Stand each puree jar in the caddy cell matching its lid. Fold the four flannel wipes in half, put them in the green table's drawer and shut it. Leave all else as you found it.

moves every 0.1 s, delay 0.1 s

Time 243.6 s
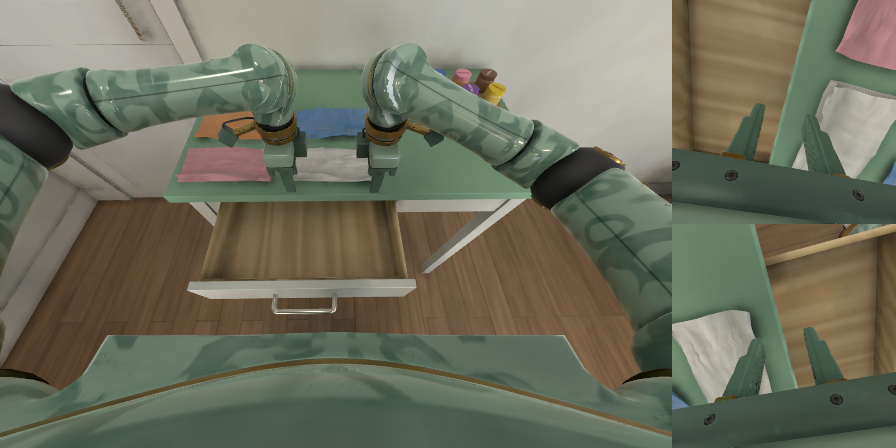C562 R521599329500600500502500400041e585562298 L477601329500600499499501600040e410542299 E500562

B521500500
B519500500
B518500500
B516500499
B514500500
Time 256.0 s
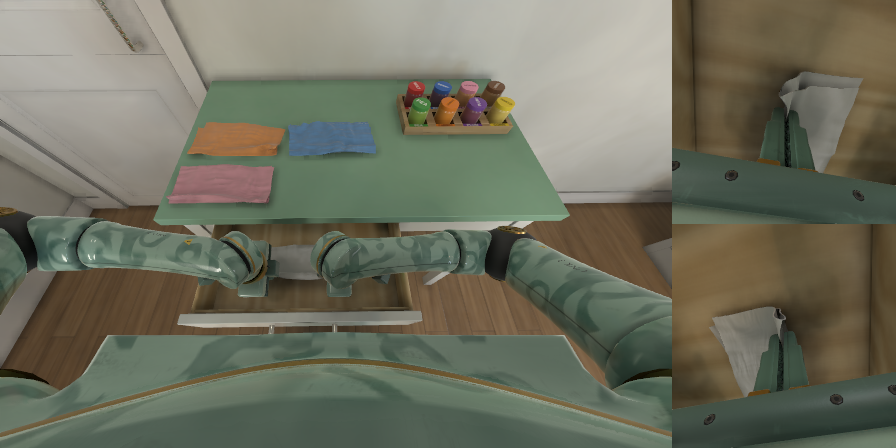C562 R502640286500599516502516401002e575590282 L460641285500599515498485599002e390568277 E500562

R500502495 L500502496499500500500
R500501498
hold
hold
hold
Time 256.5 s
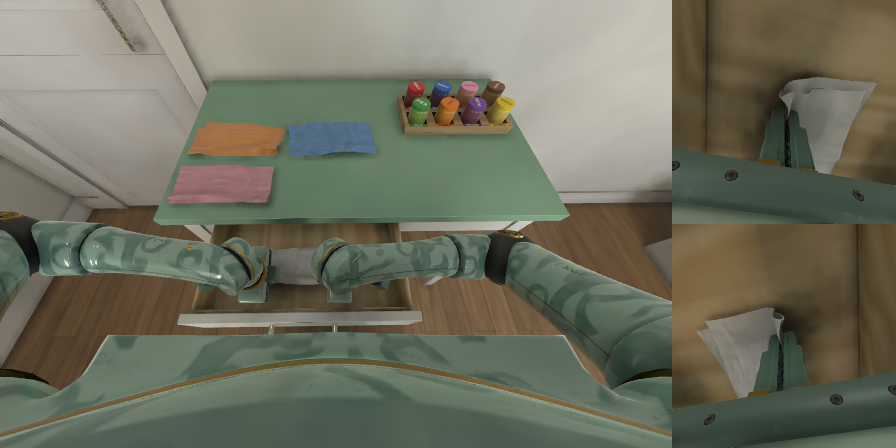C562 R503641284500599514502514401002e575591281 L460642283500599514498486599002e390569276 E500562

R500500497496500500516 L500500496497499501516
R500500493492500500500 L500500493493499501500
R501499491490500500500 L501499490490500500500
R501497489491500500500 L501497489490500499500
R500495489494500500500 L501495489494500500500
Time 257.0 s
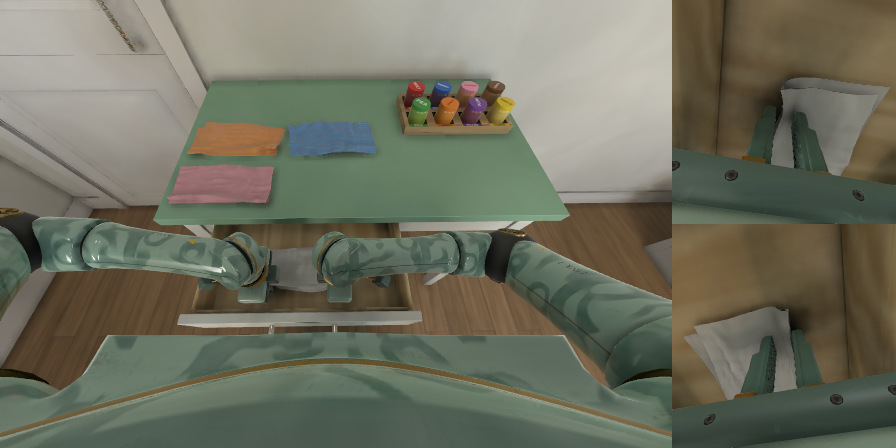C562 R503641281500600504502504400018e575591281 L460642280500600504498496600018e390568277 E500562

R500493491e500501499 L500493491
R500492492 L501492492
R500489493500500500506 L500489493500500500506
R500480498 L500480497
R500471503500500500504 L500471503500500500504
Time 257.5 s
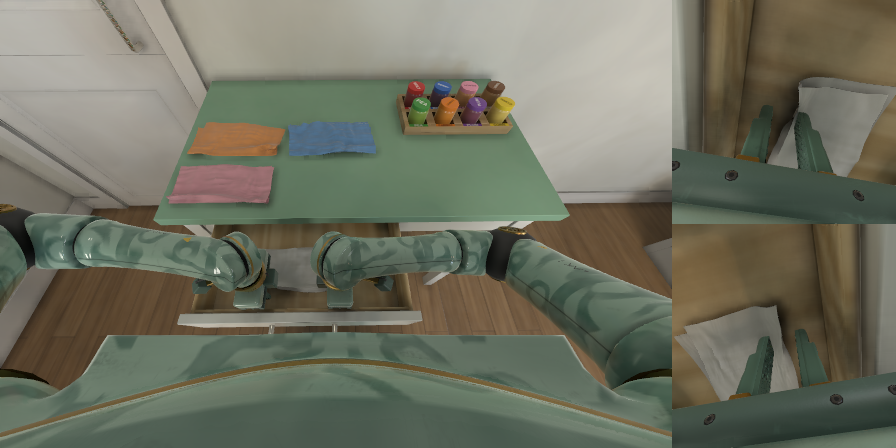C562 R503636277500600500502500400024e575590282 L460638276500600500498500600024e390567278 E500562

R500464507 L501465507
R500463508500500500505 L500463507500500500505
R499461508 L500461507
R499464507e496473520 L500465507
R500477505 L500477505
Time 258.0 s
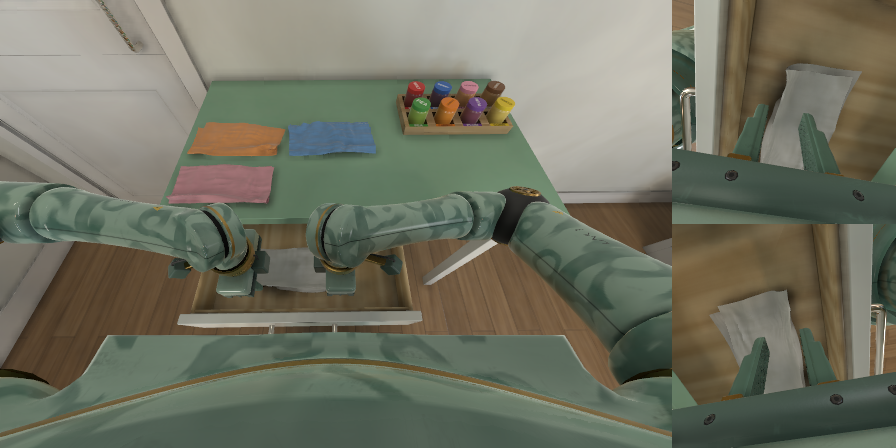C562 R503618280500600501502501400033e573577294 L460619279500600501498499600033e388556282 E500562

hold
hold
hold
hold
R501494506 L502494505
R503488512500500500503 L503488512500500500503
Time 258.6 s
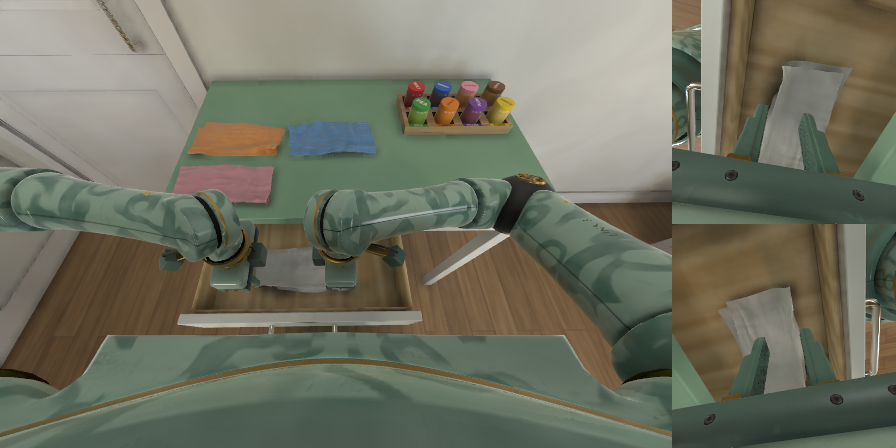C562 R503614281500600500502500400033e573573296 L460615280500600500498500600033e388552284 E500562

R506481520 L505481519
R508478525499499500500 L506477523499499500505
R508475529 L506475527
R508477531500499500503e510483506 L506477529
R509480534e509488503 L507480533
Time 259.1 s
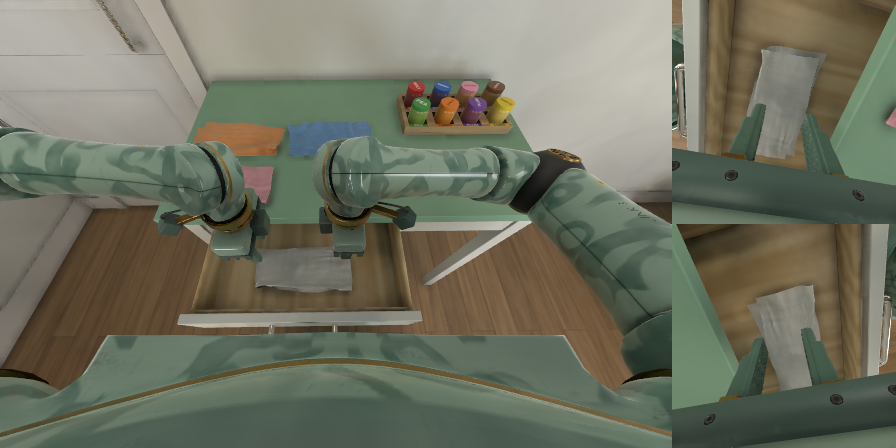C562 R506604293500600499503499400039e576564300 L463605292500600500497500600038e390545288 E500562

R510485539e508491501 L509484538
R510491544e506496500 L510490544
R510497546e503501499 L510496547
R510500548e500504499 L510500548
R510501548e496504499 L510501548501500499500
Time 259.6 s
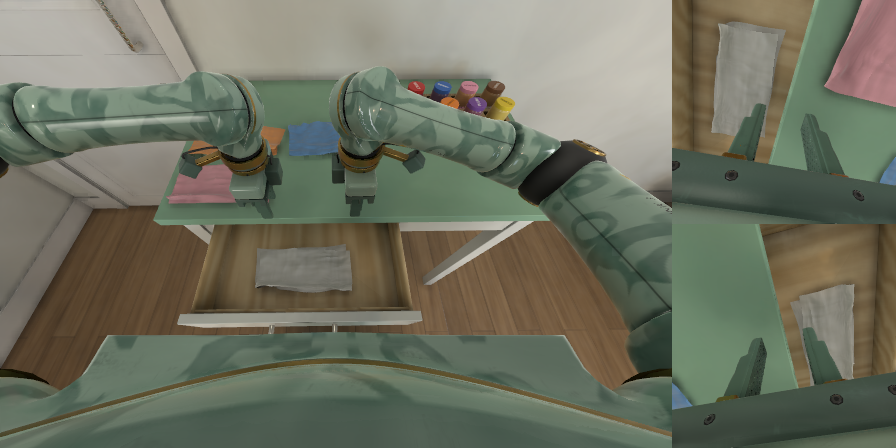C562 R511598315500600499503499400039e580561301 L467600314499600499497501600038e397540293 E500562

R510501548e492504500 L510501549
R510501549e488503501 L510500549
R511502549e485503502 L510501549
R510502549e481501503 L511501549
R510501548e477498505 L510501549
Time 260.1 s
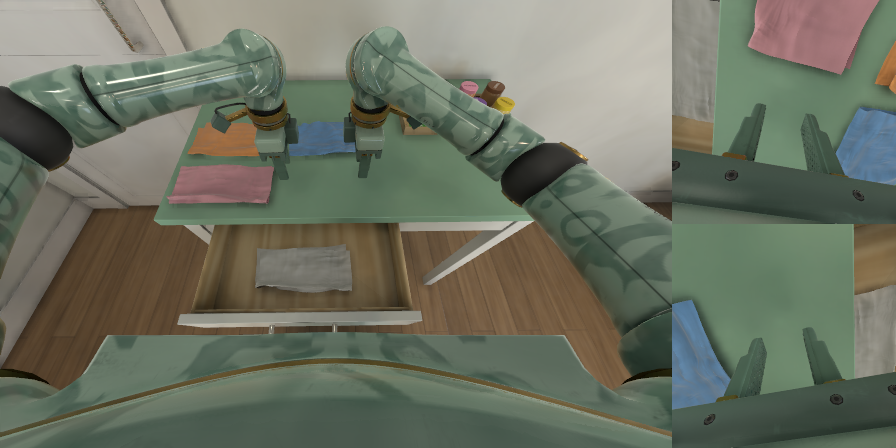C562 R516599341500600499503499400039e575562301 L472600339500600499497501600038e409542300 E500562

R509501547 L510500547
R508501538 L508501538
R506500528 L506501528
R503500515 L503501516
L501500505
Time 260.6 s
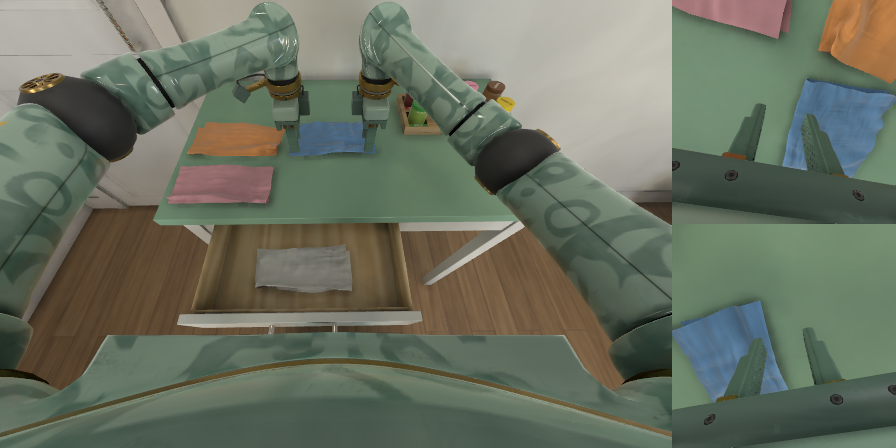C562 R520600360499600499503499400039e564559304 L477601359500600499497501600038e427543305 E500562

R499499500
hold
hold
hold
R499504502500499500500 L500504502501499500500
R499508505501499500500 L500508504
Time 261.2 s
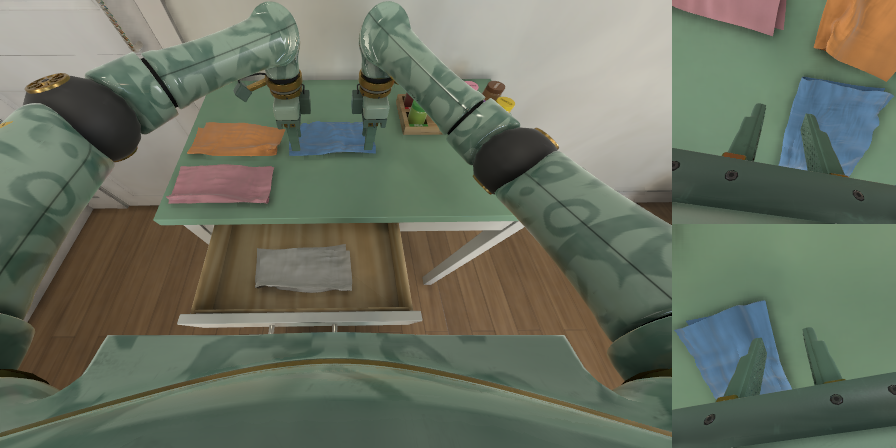C562 R520600361500600500503500400039e563558304 L477601359500600500497500600038e428543306 E500562

R499514508502498500500 L501514506502498500500
R499517510503498500500 L501517508503498500500
R499519511503498500500 L501519509503498500500
R499519511503498500500 L501519509503498500500
R500516507 L501516506
